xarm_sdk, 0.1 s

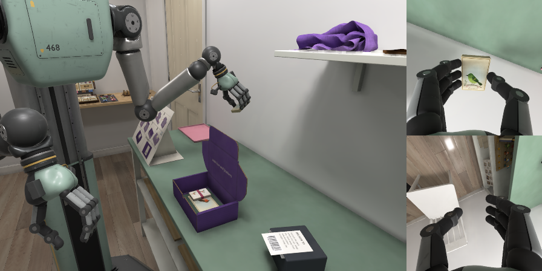R 439 -233 223, 42 0 -91, 63 71 30, 44, tips 0 -32 145, 23 30 147, 0 30 147, -23 30 147. L 400 546 333, 38 36 -85, -91 33 -27, 48, tips 0 34 145, 23 -32 147, 0 -32 146, -23 -31 146. Base. Camera 888 -401 591, -54 76 -36, 81 58 -1
right.set_servo_cartesian([438.8, -233.3, 223.5, 161.8, 17.6, 132.6])
right.set_gripper_position(299)
right.move_thumb(0.0, -32.0, 144.9)
right.move_index(23.0, 30.0, 146.8)
right.move_middle(0.0, 30.1, 146.6)
right.move_ring(-23.0, 29.6, 146.7)
left.set_servo_cartesian([400.5, 545.9, 332.7, -162.7, 26.8, -102.0])
left.set_gripper_position(321)
left.move_thumb(0.0, 33.6, 144.9)
left.move_index(23.0, -31.8, 146.6)
left.move_middle(0.0, -31.7, 146.3)
left.move_ring(-23.0, -31.5, 146.4)
base.move(0.0, 0.0, 0.0)

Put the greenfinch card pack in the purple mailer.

right.set_servo_cartesian([439.1, -233.1, 223.4, 161.7, 17.5, 132.6])
right.set_gripper_position(297)
right.move_thumb(0.0, -32.4, 144.8)
right.move_index(23.0, 29.5, 146.8)
right.move_middle(0.0, 30.3, 146.8)
right.move_ring(-23.0, 29.7, 146.6)
left.set_servo_cartesian([437.5, 499.3, 347.9, -158.6, 26.5, -103.2])
left.set_gripper_position(220)
left.move_thumb(0.0, 24.7, 143.1)
left.move_index(23.0, -26.9, 145.8)
left.move_middle(0.0, -27.0, 145.6)
left.move_ring(-23.0, -25.8, 145.6)
base.move(-0.1, 0.0, 0.0)
